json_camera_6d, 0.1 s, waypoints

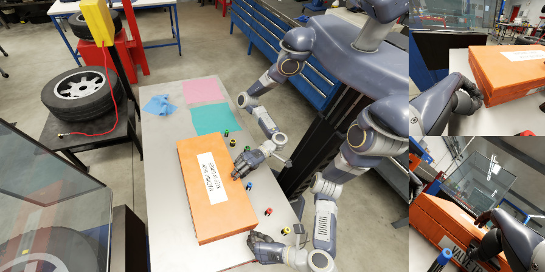R 147 173 793, -59 75 32, -61 -15 -78, 56, tips 15 10 124, 23 82 126, 6 81 125, -10 40 66, -21 39 60. L 188 376 710, -17 -2 98, 96 -20 17, 0, tips 14 -40 124, 23 -48 125, 6 -50 125, -9 -41 60, -21 -40 55. Base. Camera 817, -1 -63 -77
{"right": {"position": [0.147, 0.173, 0.793], "rotation": [0.532, 0.649, -0.544, -0.612, -0.149, -0.777], "gripper": 0.056, "thumb": [0.015, 0.010, 0.124], "index": [0.023, 0.082, 0.126], "middle": [0.006, 0.081, 0.125], "ring": [-0.010, 0.040, 0.066], "little": [-0.021, 0.039, 0.060]}, "left": {"position": [0.188, 0.376, 0.710], "rotation": [-0.198, -0.979, -0.051, 0.965, -0.204, 0.166], "gripper": 0.000, "thumb": [0.014, -0.040, 0.124], "index": [0.023, -0.048, 0.125], "middle": [0.006, -0.050, 0.125], "ring": [-0.009, -0.041, 0.060], "little": [-0.021, -0.040, 0.055]}, "base": [0.000, 0.000, 0.000]}

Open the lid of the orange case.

{"right": {"position": [0.146, 0.171, 0.789], "rotation": [0.528, 0.648, -0.548, -0.616, -0.152, -0.773], "gripper": 0.041, "thumb": [0.018, 0.028, 0.123], "index": [0.023, 0.082, 0.126], "middle": [0.006, 0.082, 0.124], "ring": [-0.010, 0.040, 0.065], "little": [-0.021, 0.039, 0.059]}, "left": {"position": [0.188, 0.375, 0.712], "rotation": [-0.197, -0.978, -0.064, 0.967, -0.205, 0.153], "gripper": 0.000, "thumb": [0.015, -0.043, 0.123], "index": [0.023, -0.049, 0.125], "middle": [0.006, -0.048, 0.124], "ring": [-0.010, -0.041, 0.060], "little": [-0.021, -0.040, 0.055]}, "base": [0.000, 0.000, 0.000]}
